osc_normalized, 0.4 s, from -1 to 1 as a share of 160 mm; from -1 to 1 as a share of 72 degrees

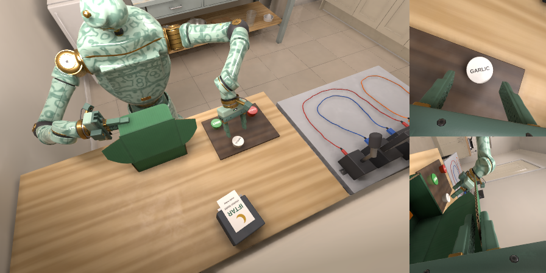R 557 -76 220, 21 98 0, 1 0 100, 10. L 664 315 84, 44 6 -89, 14 -99 0, 70. Base. Camera 1039 37 752, -50 18 -84, 38 92 -3

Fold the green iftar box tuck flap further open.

[0.090, 0.002, 0.126, -0.007, 0.317, 0.005, 0.27, 0.115, 0.008, -0.255, -0.002, -0.004, -0.006, -0.17, 0.000, 0.000, 0.000]
